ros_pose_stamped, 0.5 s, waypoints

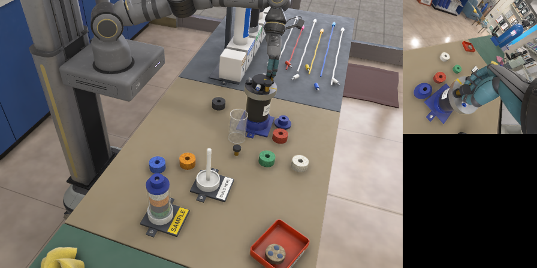R 626 37 201, 0 0 -100, 15 -99 0, 17, tips 7 25 104, 19 55 105, 4 53 105. Base. Camera 783 -994 830, -27 70 -66, 93 37 1
pose: {position: {x: 0.6263, y: 0.0373, z: 0.2005}, orientation: {x: 0.997, y: 0.077, z: -0.001, w: 0.000}}
gripper: {position: 0.0171}
thumb: {thumb_x: 0.0073, thumb_y: 0.0246, thumb_z: 0.1036}
index: {index_x: 0.0186, index_y: 0.0551, index_z: 0.1051}
middle: {middle_x: 0.0036, middle_y: 0.0535, middle_z: 0.1054}
base: {forward: 0.0000, left: 0.0000, turn_left: 0.000}

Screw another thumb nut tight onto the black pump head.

pose: {position: {x: 0.6250, y: 0.0374, z: 0.2013}, orientation: {x: 0.997, y: 0.074, z: -0.002, w: 0.000}}
gripper: {position: 0.0375}
thumb: {thumb_x: 0.0106, thumb_y: 0.0125, thumb_z: 0.1041}
index: {index_x: 0.0177, index_y: 0.0679, index_z: 0.1051}
middle: {middle_x: 0.0036, middle_y: 0.0656, middle_z: 0.1054}
base: {forward: 0.0001, left: 0.0007, turn_left: 0.000}
